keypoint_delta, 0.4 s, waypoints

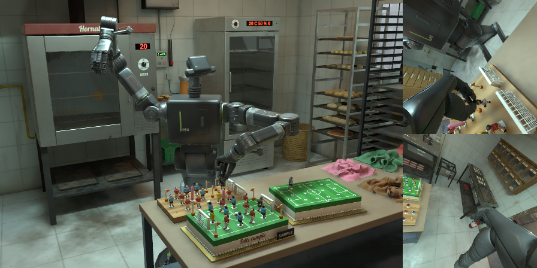R -417 166 1682, 0 100 0, -12 0 -99, 96, tips 15 -12 123, 21 106 124, 4 106 125, -13 107 122, -28 104 102. L 89 650 1597, -31 94 -15, 44 0 -90, 5, tips 15 -36 124, 24 -55 125, 7 -56 125, -10 -41 59, -21 -40 53. Base. Camera 756, 0 26 96, 100 1 0

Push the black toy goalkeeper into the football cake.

R500500500500500500500500500 L560457490520499485513499469t502485495i498508497m499507497r500500498l500499499 B500500500
